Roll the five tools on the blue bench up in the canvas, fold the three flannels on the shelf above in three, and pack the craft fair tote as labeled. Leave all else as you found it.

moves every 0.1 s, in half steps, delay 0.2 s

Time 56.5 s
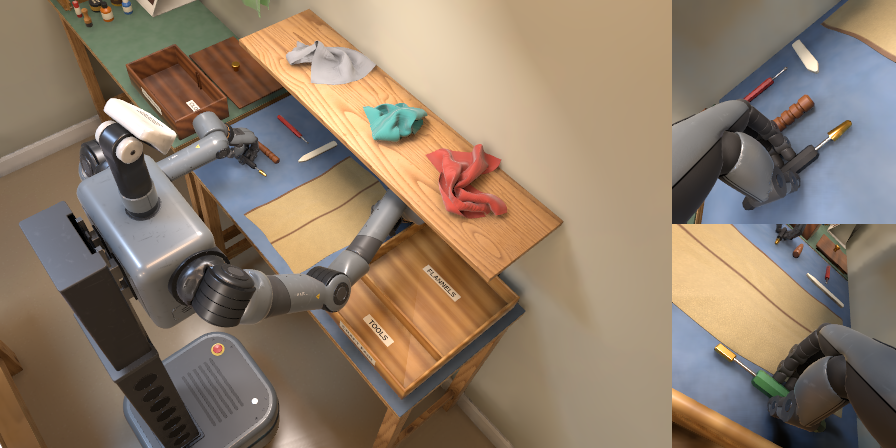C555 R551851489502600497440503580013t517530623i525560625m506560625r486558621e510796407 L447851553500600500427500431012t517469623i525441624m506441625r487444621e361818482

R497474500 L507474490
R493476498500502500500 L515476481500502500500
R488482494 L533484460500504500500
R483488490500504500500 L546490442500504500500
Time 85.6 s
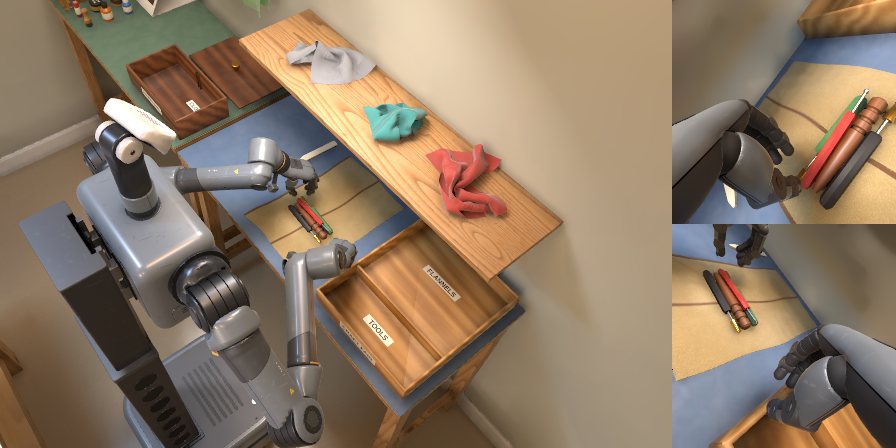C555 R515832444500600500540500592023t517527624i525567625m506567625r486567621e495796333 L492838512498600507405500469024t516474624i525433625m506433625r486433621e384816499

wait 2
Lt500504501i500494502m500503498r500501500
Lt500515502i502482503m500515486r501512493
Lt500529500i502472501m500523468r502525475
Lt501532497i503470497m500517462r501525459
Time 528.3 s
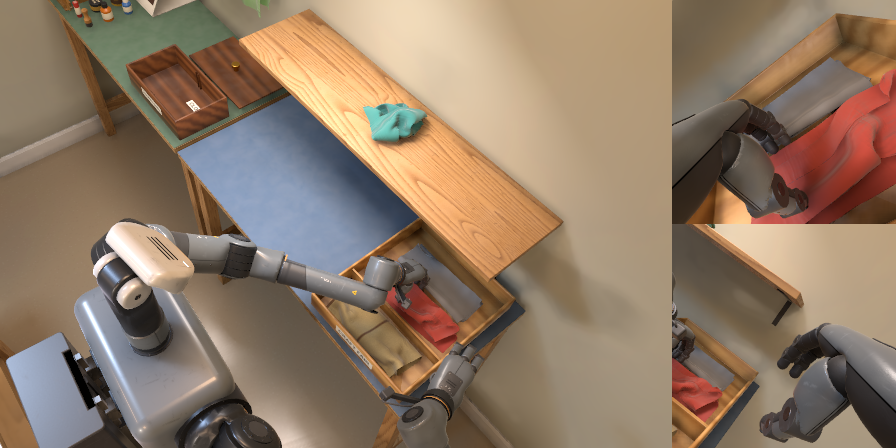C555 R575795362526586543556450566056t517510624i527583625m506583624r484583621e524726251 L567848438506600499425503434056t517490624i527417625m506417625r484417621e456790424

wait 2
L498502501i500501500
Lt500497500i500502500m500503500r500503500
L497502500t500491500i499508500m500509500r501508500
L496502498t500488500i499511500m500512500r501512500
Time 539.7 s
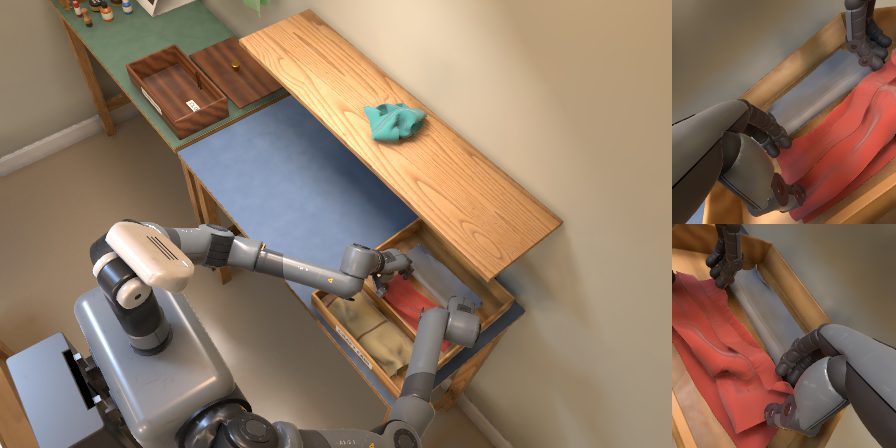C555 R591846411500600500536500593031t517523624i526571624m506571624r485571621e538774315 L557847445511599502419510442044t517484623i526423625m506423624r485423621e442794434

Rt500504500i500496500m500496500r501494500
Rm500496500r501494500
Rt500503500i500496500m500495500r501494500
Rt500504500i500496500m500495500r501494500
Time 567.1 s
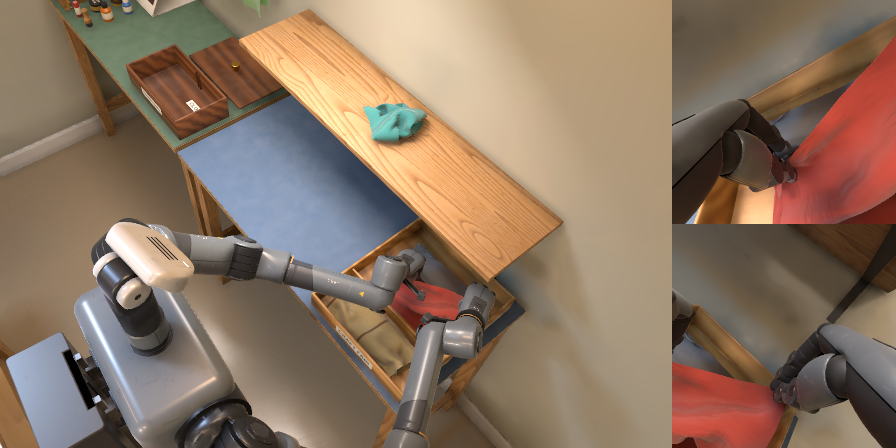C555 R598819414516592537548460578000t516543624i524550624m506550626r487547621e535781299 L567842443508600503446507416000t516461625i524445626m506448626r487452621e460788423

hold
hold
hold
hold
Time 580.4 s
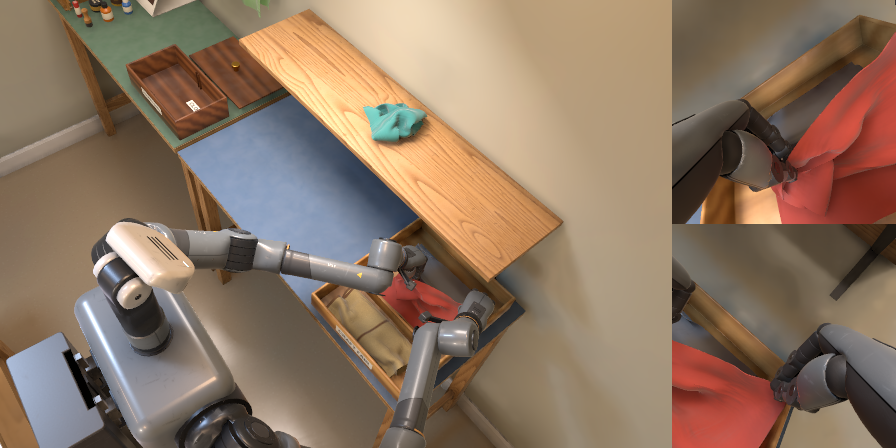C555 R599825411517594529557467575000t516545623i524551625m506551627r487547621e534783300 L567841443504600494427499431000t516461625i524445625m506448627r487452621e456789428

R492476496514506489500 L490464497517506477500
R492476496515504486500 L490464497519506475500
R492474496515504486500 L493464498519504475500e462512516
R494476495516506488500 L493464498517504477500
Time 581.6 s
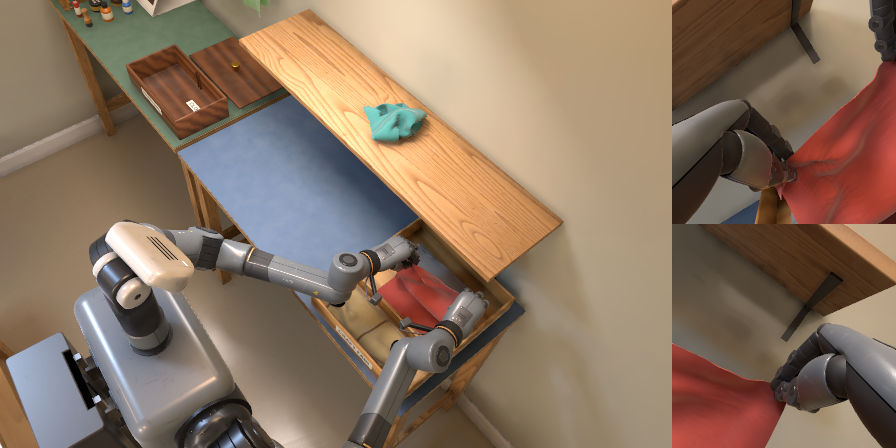C555 R595809409544573552551432553000t516545623i524551625m506551627r487547621e513802299 L564818443551581527436558450000t516461625i524445626m506448627r487452621e435797434

R483468490512504489500 L485460494514502479500e477500510
R478462487511504492500 L478454491512502483500
R472456483510502493500e474512489 L473452488508500487500
R470454483507500492500e481508479 L472450486506500488500
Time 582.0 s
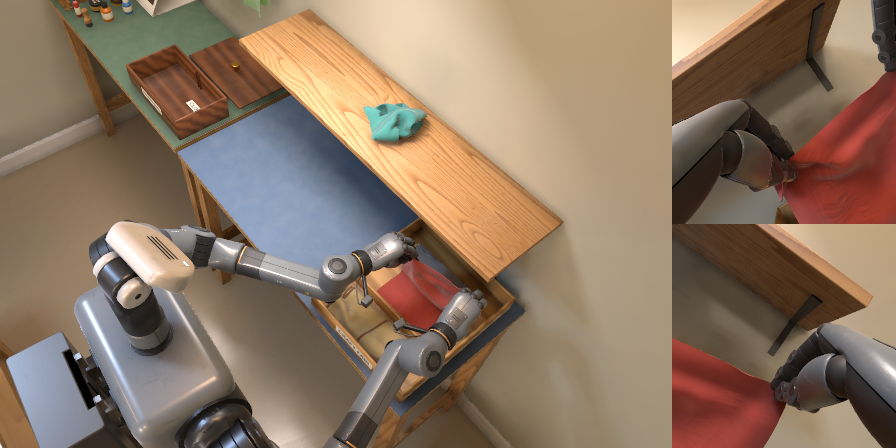C555 R593802407552564556546424545000t516545623i524551625m506551627r487547621e504807302 L561809443564569535445572459000t516461625i524445626m506448627r487452621e430798435

R468452481507500492500e483506480 L472448483507500490500
R468452481508500494500e481506482 L471448485507498490500
R467452483508500494500e481504482 L469450486507498490500
R467452483505500494500 L469448486507498490500
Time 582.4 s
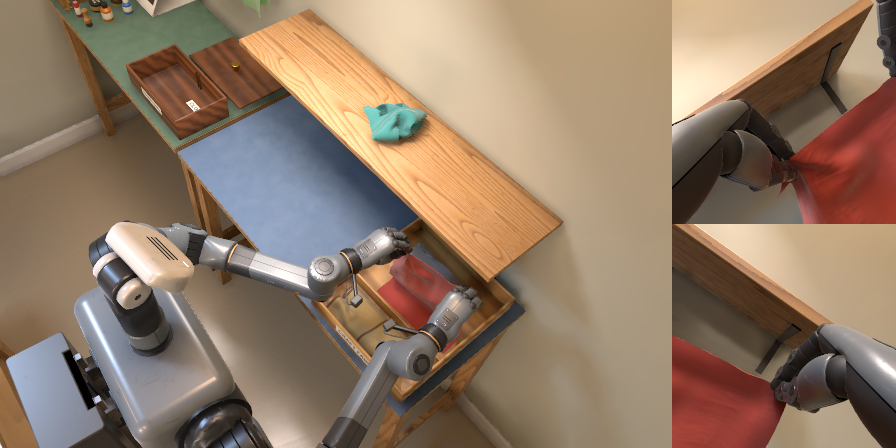C555 R587792403555558560543419540000t516545623i524551625m506551627r487547621e498809299 L555798439569561538451579463000t516461625i524445626m506448627r487452621e425798437

R470452483504500495500 L470448487504498492500
R470450483 L472448486502500493500
R471450485500500500500 L475448487502500499500
R474448485497500502500 L475450487500500503500e496494511
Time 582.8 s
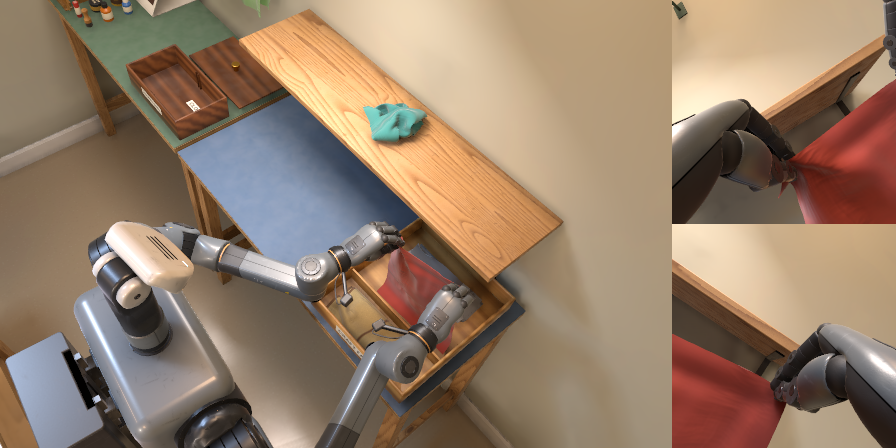C555 R580782400557554562539416537000t516545623i524551625m506551627r487547621e496809295 L549787436573555541457583466000t516461625i524445626m506448627r487452621e421798437

R475446487496500505500 L476448488498500504500e500492513
R475446487496500505500 L477446490498500504500e504492509
R477442490495500504500 L480444490498500504500e509492508
R481440492495500504500 L484440492497500502500e516490508
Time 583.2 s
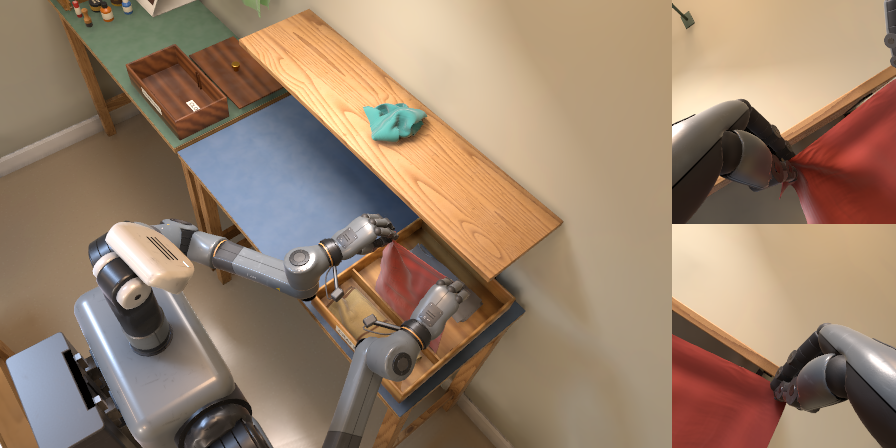C555 R574770396556556561542417538000t515545623i524551625m506551627r487547621e501807289 L544776434572556540455582465000t516461625i524445626m506448627r487452621e420797439

R489436496 L489436496498500501500e522488509
R496432498 L494434499e528486511
R500428500 L498432501e534484512
R500430500 L500432500e537482509
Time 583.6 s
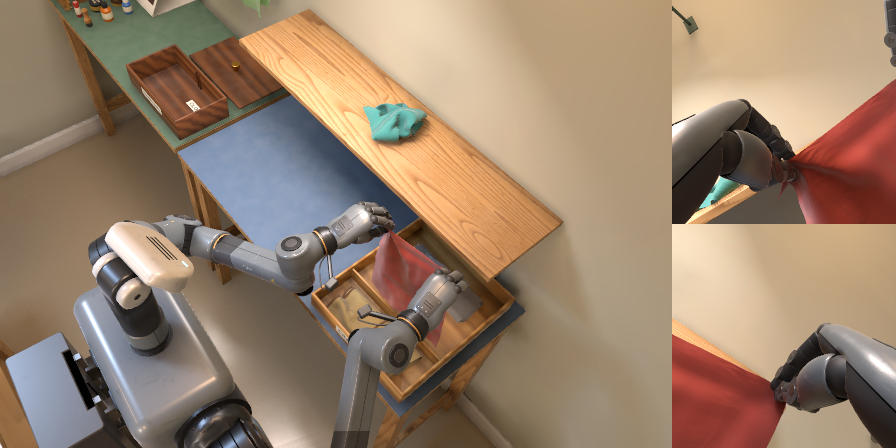C555 R571758395555559559543419540000t515545623i524551625m506551627r487547621e510802287 L541763432571558540454581464000t516461625i524445626m506448627r487452621e423795441

R498430501502500499500 L500432500e536480508
R498432501 L498436501502500499500e534478509
R500434500502500499500 L498436501e536476511
R501432502 L500434503500498497500e540474510
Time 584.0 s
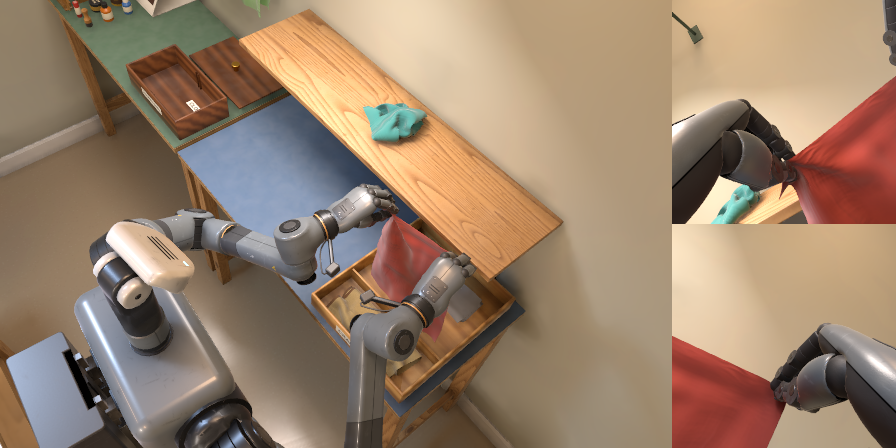C555 R570743395555558560543419540000t515545623i524551625m506551627r487547621e520796291 L541748432571558539453581464000t516461625i524445626m506448627r487452621e430791443

R504432505503500498500 L504432505502498496500
R506434505 L508436507502500496500
R510436507505500496500 L510438507504500495500
R512438509505500494500 L512438509504500495500
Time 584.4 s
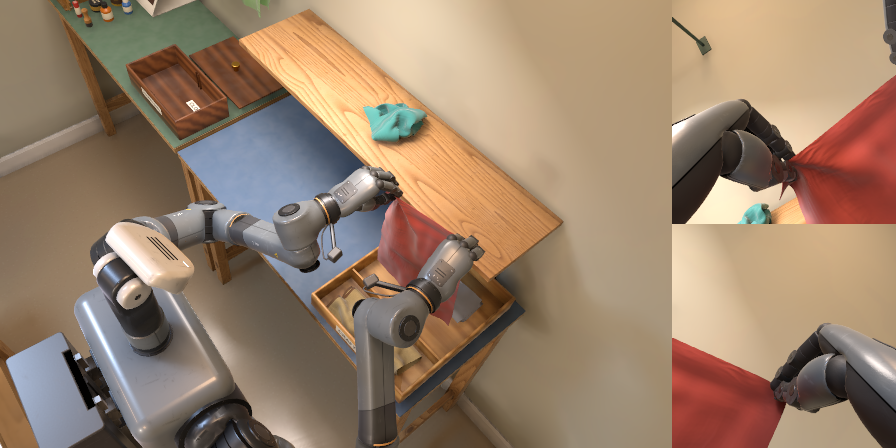C555 R571728396555557561542418539000t515545623i524551625m506551627r487547621e529789296 L541734433572556541455582465000t516461625i524445626m506448627r487452621e438786445

R513440510505502494500 L513440510504500495500
R513440510505502496500 L513442510504500495500e527466509
R512448509505500496500 L512448509504498495500e523466510
R509458508 L509458508504498495500
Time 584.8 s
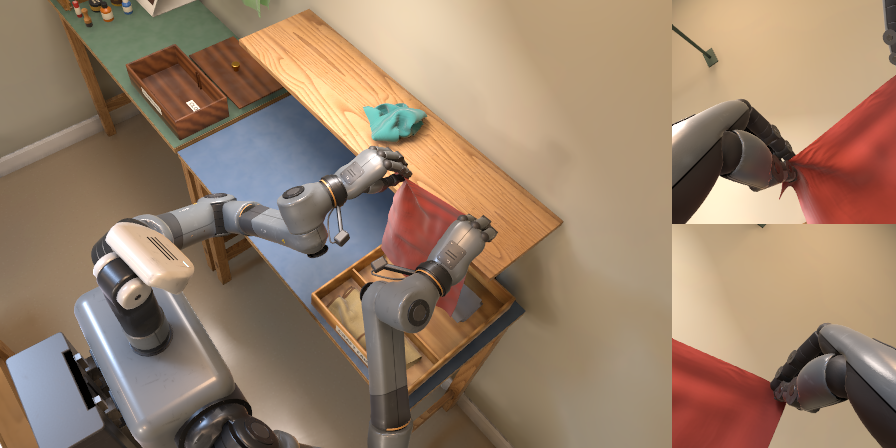C555 R574715398558553562539415536000t515545623i524551625m506551627r487547621e535782303 L544721435574553542458585467000t516461625i524445626m506448627r487452621e446780446

R505472504503500498500 L505472504
R503484500 L501486502
hold
L500498500
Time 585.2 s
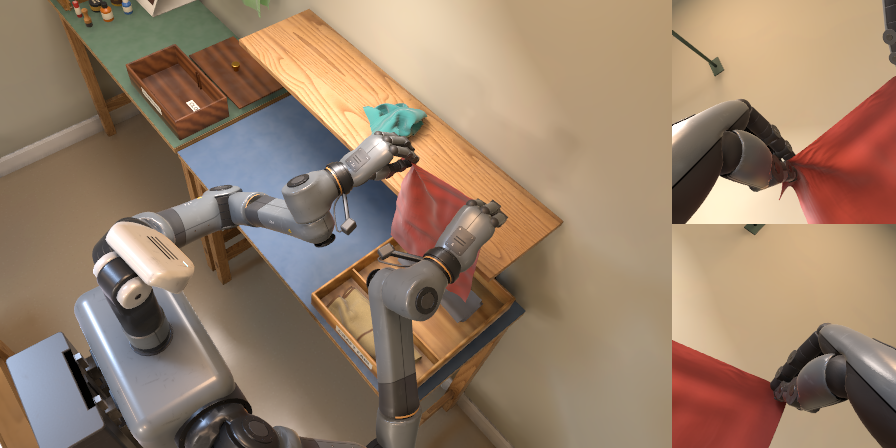C555 R576707399559551563538414534000t515546623i524551625m506551627r487547621e538776307 L546713436575550543461586468000t516461625i524445626m506448627r487452621e450774448

hold
hold
hold
hold
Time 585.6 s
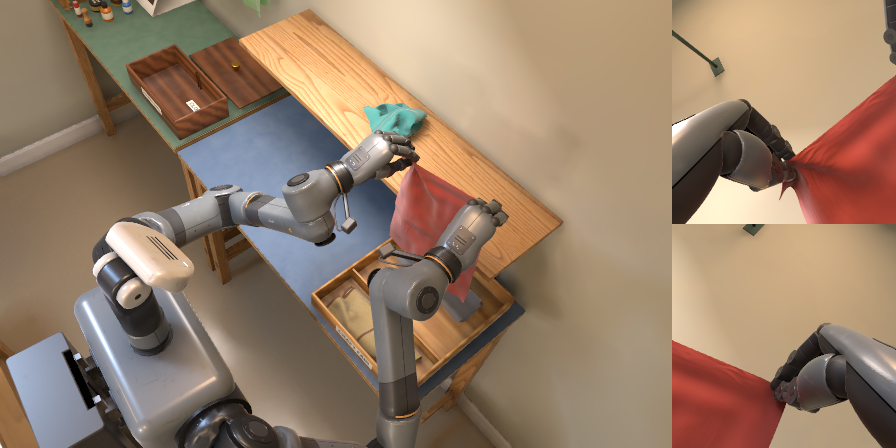C555 R576707399559550563538414534000t515546623i524551625m506551627r487547621e538776307 L546713437575550543461586468000t516461625i524445626m506448627r487452621e450774448

hold
hold
hold
hold
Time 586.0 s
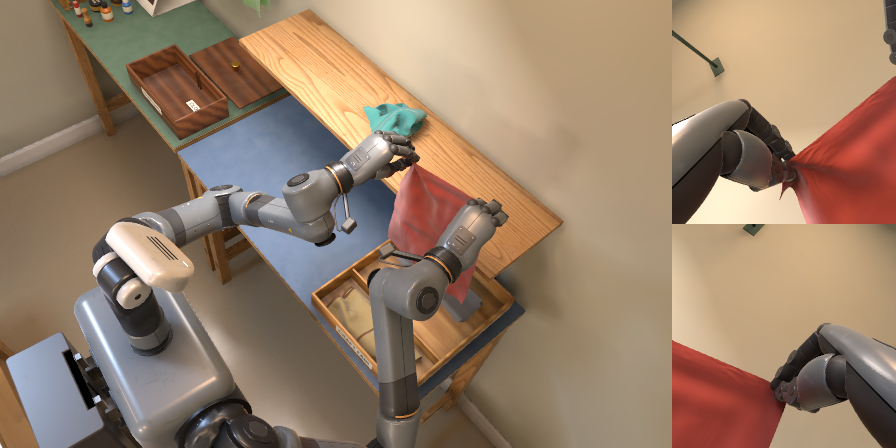C555 R576707399559550563538414534000t515546623i524551625m506551627r487547621e538776307 L546713436575550543461586468000t516461625i524445626m506448627r487452621e450774448

hold
hold
hold
hold
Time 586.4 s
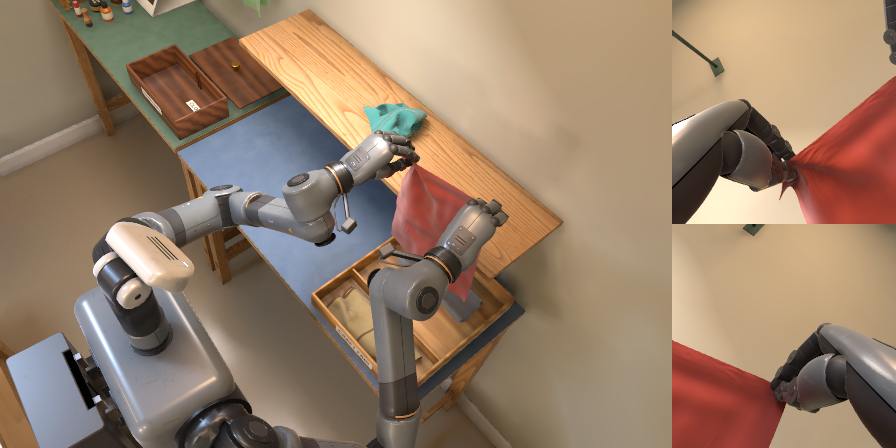C555 R576707399559550563538414534000t515546623i524551625m506551627r487547621e538776307 L546713436575550543461586468000t516461625i524445626m506448627r487452621e450774448

hold
hold
hold
hold
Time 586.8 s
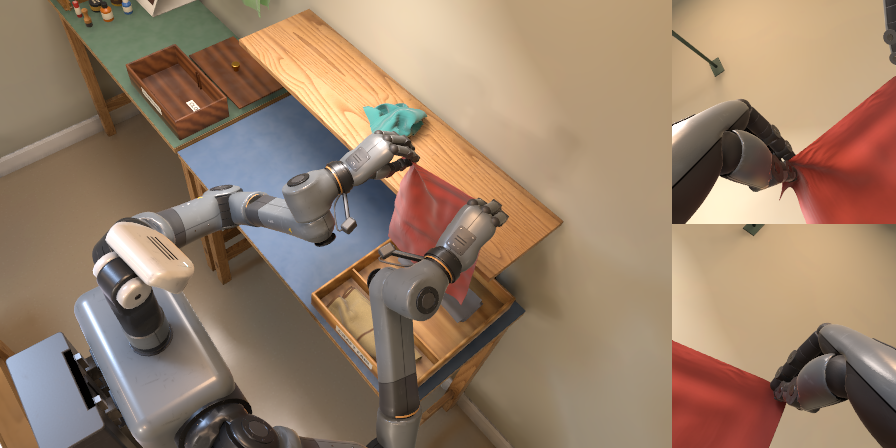C555 R576707399559550563538414534000t515546623i524551625m506551627r487547621e538776307 L546713436575550543461586468000t516461625i524445626m506448627r487452621e450774448

hold
hold
hold
hold
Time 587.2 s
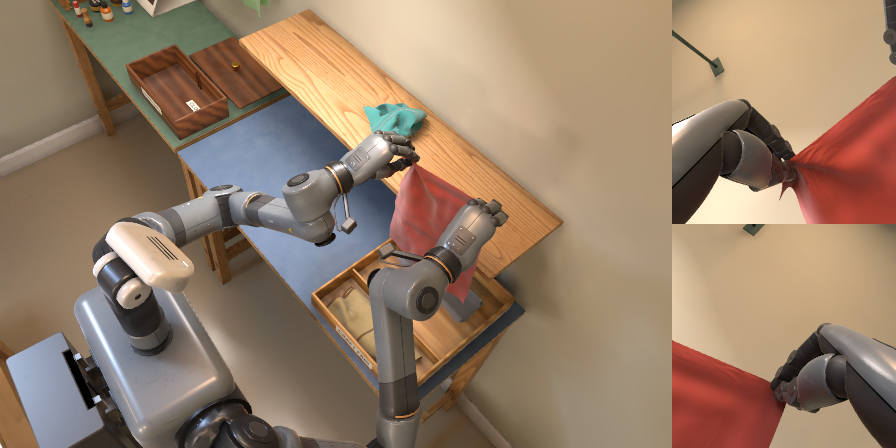C555 R576707399559550563538414534000t515546623i524551625m506551627r487547621e538776307 L546713436575550543461586468000t516461625i524445626m506448627r487452621e450774448

hold
hold
hold
hold
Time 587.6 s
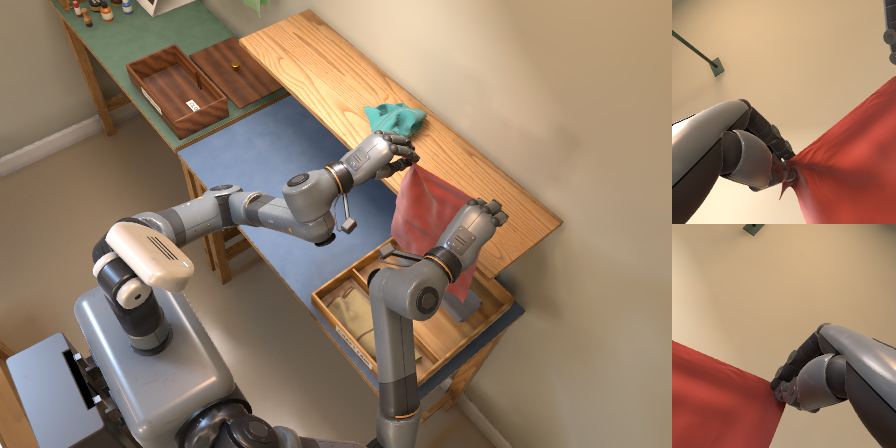C555 R576707399559550563538414534000t515546623i524551625m506551627r487547621e538776307 L546713436575550543461586468000t516461625i524445626m506448627r487452621e450774448

hold
hold
R509502508 L509502508
R518502517 L519502518
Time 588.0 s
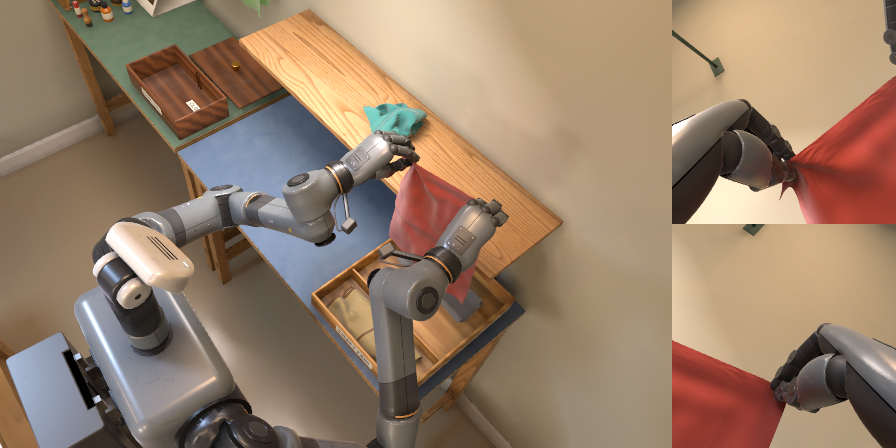C555 R576707399559550563538414534000t515546623i524551625m506551627r487547621e538776307 L546713436575550543461586468000t516461625i524445626m506448627r487452621e450774448

R531504527498500501500 L531504527
R539508535 L538506534498502501500
R542508536498500501500 L542508536
R542506536 L542506536500500503500
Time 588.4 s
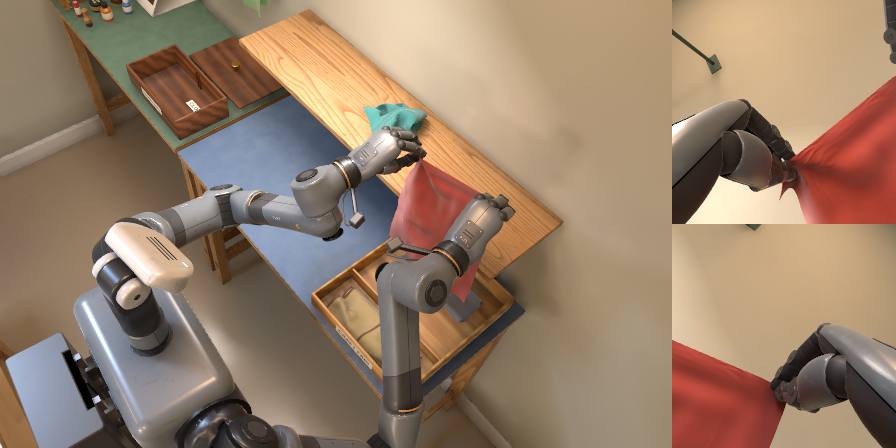C555 R581707404558551563538414535000t515546623i524551625m506551627r487547621e539775309 L550713441575550543461586468000t516461625i524445626m506448627r487452621e451773448

R542506536 L542506536
R543508537498500501500 L543506537e508484504
R543508537 L545506539498500501500
R543508537498500501500 L545508539
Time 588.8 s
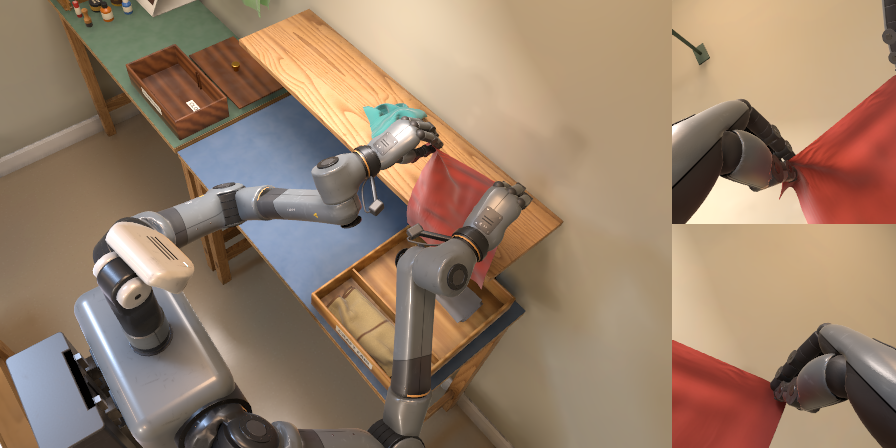C555 R590709412558552562539415535000t515545623i524551625m506551627r487547621e540772314 L560715449574552542459585467000t516461625i524445626m506448627r487452621e452771447

R539510535498500501500e505482519 L541510534
R537512532498500501500e505482516 L536512531498500501500
R535512529498500501500 L532512529500502503500
R531512527498500501500 L531512527500502503500
